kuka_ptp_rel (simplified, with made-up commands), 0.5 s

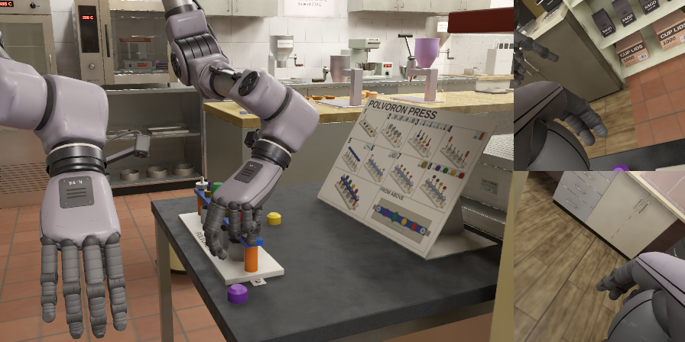R joints 39 -20 31 147 38 -152, 620 59 124, 0 0 -100, 100 0 0, 96, tips 15 -12 123, 26 105 124, 5 106 125, -16 106 122, -40 102 103. L joints 11 13 76 50 -77 -76, 457 269 89, -1 -2 -100, -37 93 -1, 52, tips 15 -13 125, 23 -80 126, 5 -80 125, -11 -40 66, -27 -38 59. Torso joints 725. Base. Camera 1144 37 397, -90 35 -25, 37 93 0

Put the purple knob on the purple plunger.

L: PTP_REL {A1 4.37, A2 -1.85, A3 -12.27, A4 -0.96, A5 6.58, A6 -4.35}
